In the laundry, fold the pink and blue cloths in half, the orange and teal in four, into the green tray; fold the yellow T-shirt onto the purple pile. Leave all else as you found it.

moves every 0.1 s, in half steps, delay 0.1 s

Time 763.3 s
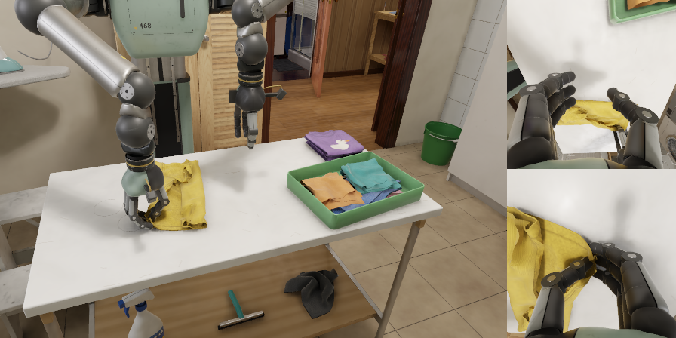C531 R439636424500600500414500449000t500494642i523505644m500512647r477504644e386528463 L498605475500600500518500402049t500534645i523467647m500467647r477468647e538506531

Rt500506497
R499498502t500507497m500491497
R501492503
R501486503500502500500r500499500
R503480503
R503480505500502500500t500507497i500499500
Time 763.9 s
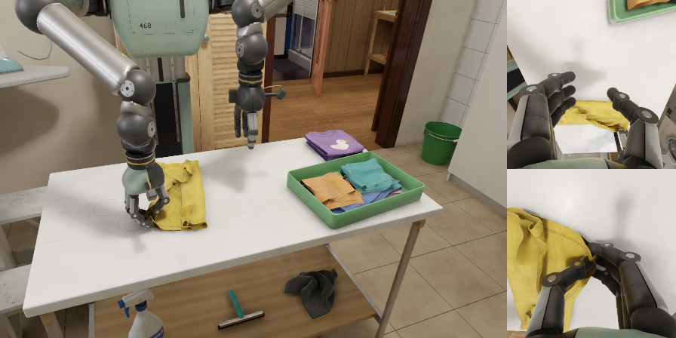C531 R440634424500600500414500450000t500494642i523504644m500512647r477503645e386527463 L498605475500600500518500402049t500534645i523467647m500467647r477468647e538506531

R501486503
hold
Rm500490497r500499500
Rt500508497
R499498504500502500500i500499500
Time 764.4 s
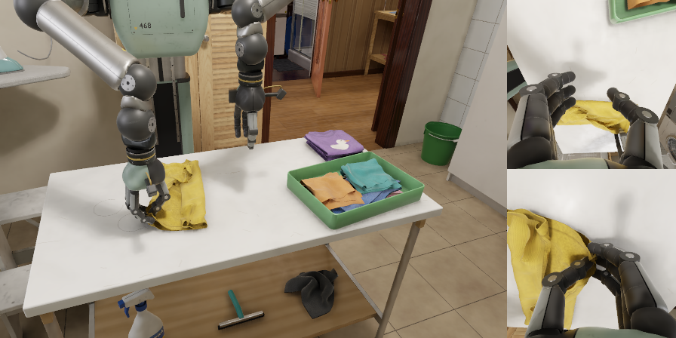C531 R440632424500600500413500450000t500494643i523503645m500512647r477503645e386526463 L498605475500600500518500402049t500534645i523467647m500467647r477468647e538506531

R507488504500506500500i500498499r500499499
R516478503500512500500t500508496m500489496r500498499
R524472503499520496500
R527472507500528494500
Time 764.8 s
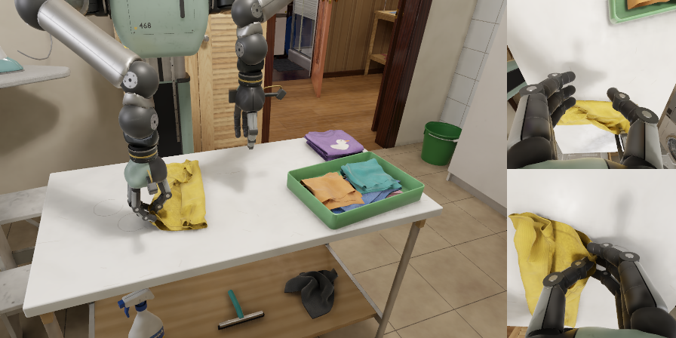C531 R442630424500600500411500455000t500495643i523502644m500512648r477502644e387525463 L498605475500600500518500402049t500534645i523467647m500467647r477468647e538506531

R527480507501530492500
R526492504501528490500
R524498503501530490500
R523500505501530490500
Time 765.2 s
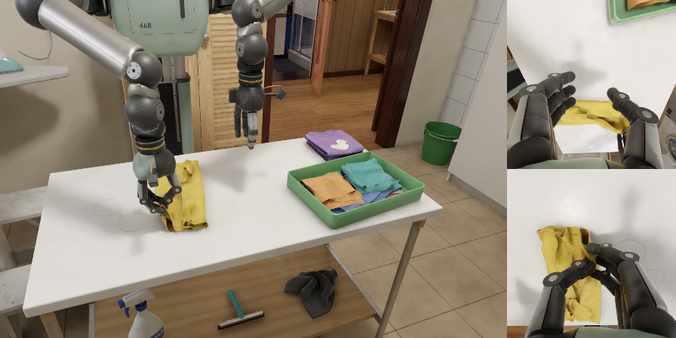C531 R449626425506600500403506475000t500495643i523502644m500512648r477501644e387525463 L498605475500600500518500402049t500534645i523467647m500467647r477468647e538506531

R523504505501528490500
R523508505501528490500
R519510506501524492500
R513510506499518496500
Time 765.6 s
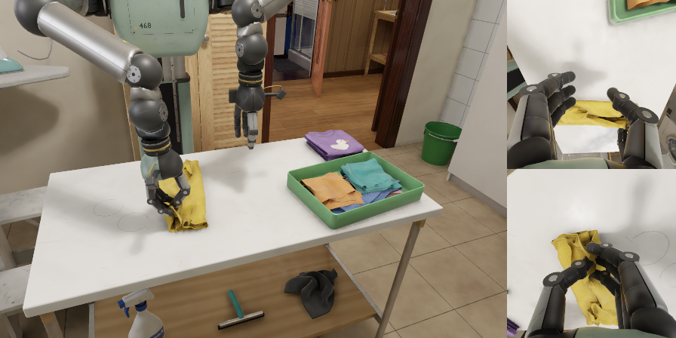C531 R455627425514599499401514497000t500495643i523502644m500512648r477501644e386529463 L498605475500600500518500402049t500534645i523467647m500467647r477468647e538506531

R507506504501510498500
hold
hold
hold
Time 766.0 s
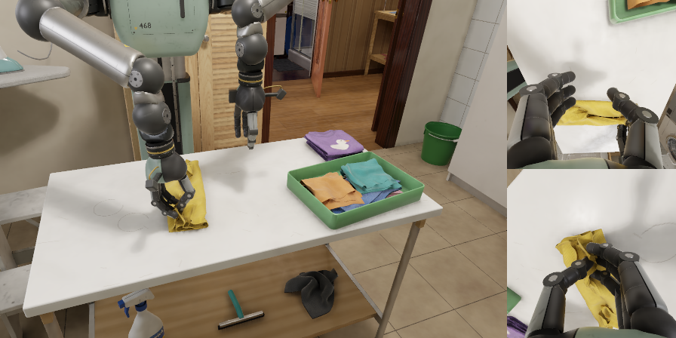C531 R457629426515599498401515506000t500495643i523502644m500512648r477501644e386531463 L498605475500600500518500402049t500534645i523467647m500467647r477468647e538506531

R497502497498496499500
R494508494498492499500
R492510491498492499500
R492510491498492499500
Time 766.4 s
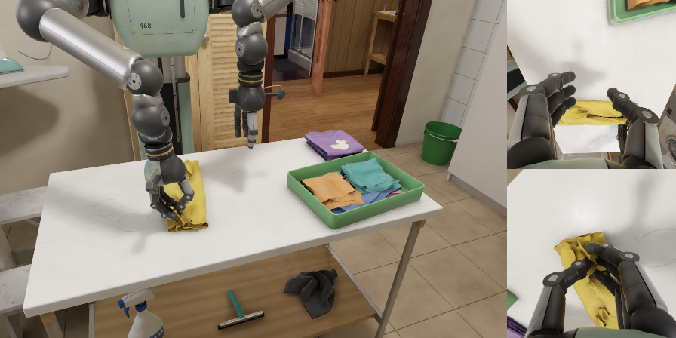C531 R456630425516599498401516502000t500495643i523502644m500512648r477501644e386531463 L498605475500600500518500402049t500534645i523467647m500467647r477468647e538506531

R493504496
hold
hold
R499498502
hold
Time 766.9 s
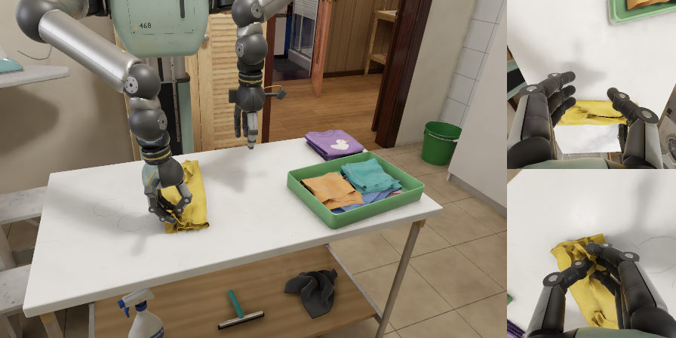C531 R455631423516599497401516499000t500495643i523502644m500512648r477501644e386532463 L498605475500600500518500402049t500534645i523467647m500467647r477468647e538506531

Rt500505498i500501501m500491497r500501501
Rt500498501i500505502m500494498r500505502
Rt500492502i500510503m500499499r500510503
R499500502t500491502i500509502m500500499r500509502
Rt500491502m500500499
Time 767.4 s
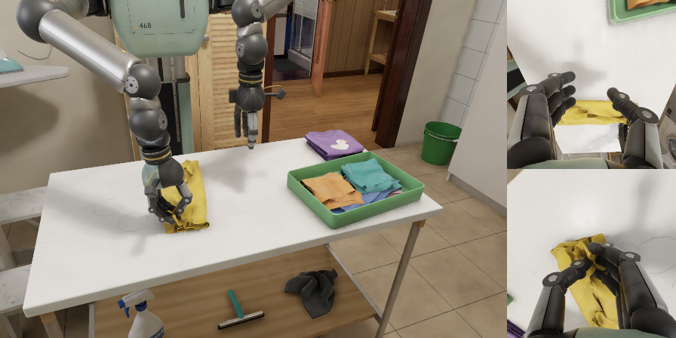C531 R455631423516599497401516499002t500493644i523506646m500512648r477506646e386532463 L498605475500600500518500402049t500534645i523467647m500467647r477468647e538506531

Rt500495501r500503500
Rt500499500
Rt500499500i500501500m500501500r500502500
Rt500498500i500503500m500503500r500503500
R499498504r500503500
hold
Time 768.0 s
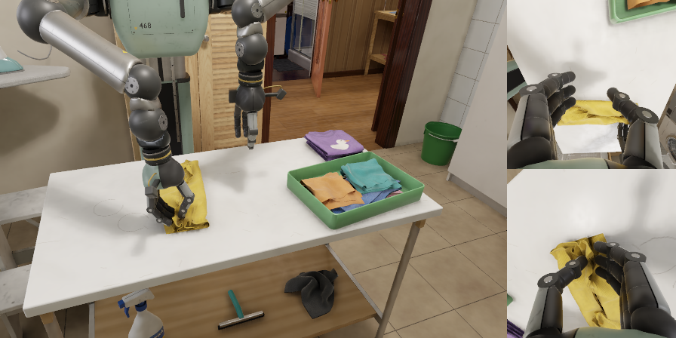C531 R455631423516599497401516499009t500485645i523512647m500512647r477512647e386532463 L498605475500600500518500402049t500534645i523467647m500467647r477468647e538506531

R499498502
Rt500497500i500503500m500503500r500503500
R501498503t500499500i500501500m500501500r500501500
Rt500496500i500504500m500504500r500504500
R501498503t500499500i500501500m500501500r500501500
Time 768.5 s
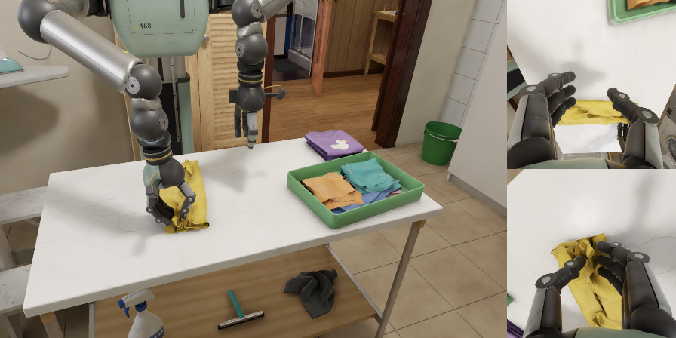C531 R456631423516599497401516499016t500482645i523516647m500516647r477516647e386532463 L498605475500600500518500402049t500534645i523467647m500467647r477468647e538506531

R503498503t500496500i500504500m500504500r500504500
R505498506t500499500i500501500m500501500r500501500
R515498507t500496500i500504500m500504500r500504500
R526498510t500499500i500501500m500501500r500501500
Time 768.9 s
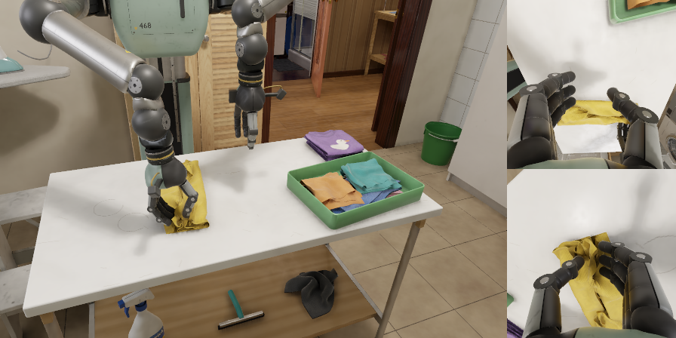C531 R457631424516599497401516499021t500480645i523519647m500519647r477519647e387532463 L498605475500600500518500402049t500534645i523467647m500467647r477468647e538506531

R536498513500502500500t500496500i500504500m500504500r500504500
R539494515500506500500t500499500i500501500m500501500r500501500
R531482514501514503500t500496500i500504500m500504500r500504500
R519470514501522504500t500499500i500501500m500501500r500501500
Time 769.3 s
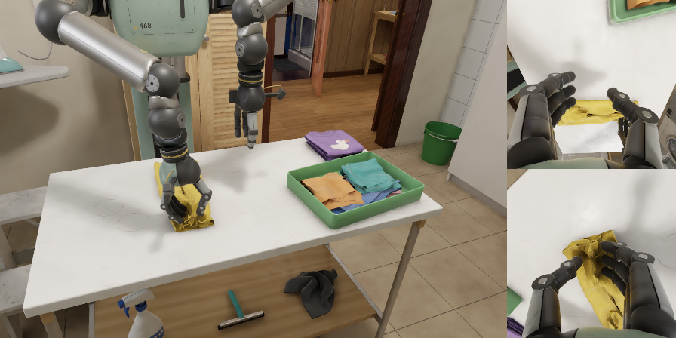C531 R465631426515599497401515503027t500477645i523522647m500522647r477522647e394533465 L498605475500600500518500402049t500534645i523467647m500467647r477468647e538506531

R510462514501528504500t500496500i500503500m500504500r500503500
R503460511503532505500t500493500i500506500m500506500r500506500
R498466508503532505500i500507500m500507500r500507500
R498472508503534503500i500505500
